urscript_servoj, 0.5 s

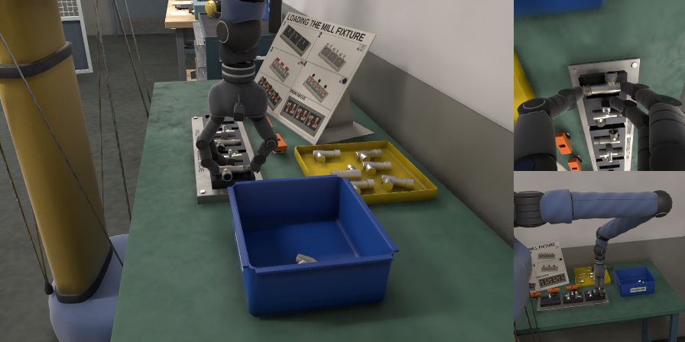R joints 83 77 -120 120 -57 -15 -51, 460 -491 63, -4 6 -100, -100 2 4, 51, tips 0 -37 175, 15 43 178, -15 30 176. Torso joints 933. Base. Camera 485 -1256 456, 2 88 -47, 100 -2 0
servoj([1.4481, 1.3384, -2.1026, 2.0858, -0.9936, -0.2676, -0.8948])
rq_move(170)
set_thumb([0.000, -0.037, 0.175])
set_index([0.015, 0.043, 0.178])
set_middle([-0.015, 0.030, 0.176])
set_torso([0.933])
set_base([0.000, 0.000, 0.0000])

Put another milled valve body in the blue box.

servoj([1.4752, 1.3673, -2.0727, 2.0932, -1.0415, -0.2391, -0.8419])
rq_move(195)
set_thumb([0.000, -0.029, 0.174])
set_index([0.015, 0.028, 0.176])
set_middle([-0.015, 0.029, 0.176])
